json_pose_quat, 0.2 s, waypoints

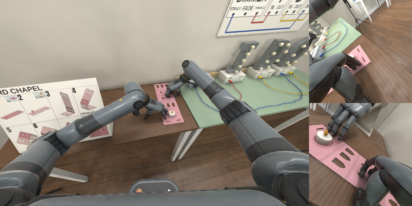R 651 -140 800, -1 6 -100, -14 99 6, 15, tips 17 24 107, 26 69 109, 6 44 75, -13 40 67. L 466 -15 821, 0 5 -100, -13 99 5, 96, tips 17 13 122, 29 -106 123, 6 -106 124, -18 -107 121. Base. Camera 126 -1 1332, 66 -2 -75, -3 -100 0
{"right": {"position": [0.651, -0.140, 0.800], "rotation": [0.001, 0.068, -0.997, -0.030], "gripper": 0.015, "thumb": [0.017, 0.024, 0.107], "index": [0.026, 0.069, 0.109], "middle": [0.006, 0.044, 0.075], "ring": [-0.013, 0.040, 0.067]}, "left": {"position": [0.466, -0.015, 0.821], "rotation": [0.000, 0.065, -0.998, -0.027], "gripper": 0.096, "thumb": [0.017, 0.013, 0.122], "index": [0.029, -0.106, 0.123], "middle": [0.006, -0.106, 0.124], "ring": [-0.018, -0.107, 0.121]}, "base": [0.000, 0.000, 0.000]}

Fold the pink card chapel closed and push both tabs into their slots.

{"right": {"position": [0.652, -0.141, 0.798], "rotation": [0.002, 0.068, -0.997, -0.031], "gripper": 0.000, "thumb": [0.017, 0.032, 0.105], "index": [0.025, 0.059, 0.105], "middle": [0.006, 0.044, 0.072], "ring": [-0.013, 0.040, 0.064]}, "left": {"position": [0.466, -0.014, 0.812], "rotation": [0.008, 0.065, -0.997, -0.045], "middle": [0.006, -0.108, 0.125]}}
